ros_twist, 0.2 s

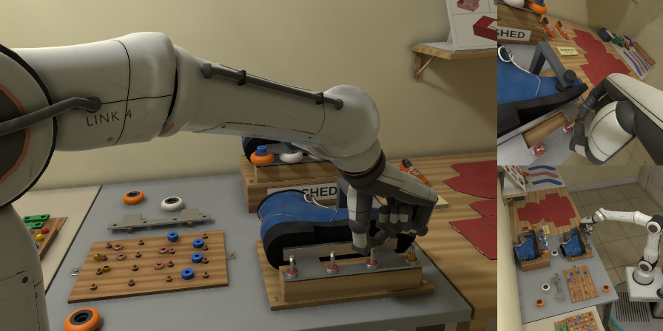R 526 -320 103, 0 -1 -100, 74 -68 0, 0, tips 25 52 155, 26 79 157, 9 64 90, -15 61 80, -31 59 73. Base. Camera -110 -239 516, 90 20 -38, 19 -98 -5

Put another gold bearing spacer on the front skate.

twist: {linear: {x: -0.001, y: -0.001, z: -0.005}, angular: {x: 0.00, y: 0.00, z: 0.00}}
gripper: {position: 0.000}
thumb: {thumb_x: 0.000, thumb_y: 0.000, thumb_z: 0.000}
index: {index_x: 0.000, index_y: 0.000, index_z: 0.000}
middle: {middle_x: 0.000, middle_y: 0.000, middle_z: 0.000}
ring: {ring_x: 0.000, ring_y: 0.000, ring_z: 0.000}
little: {little_x: 0.000, little_y: 0.000, little_z: 0.000}
cmd_vel: {linear: {x: 0.000, y: 0.000}, angular: {z: 0.00}}
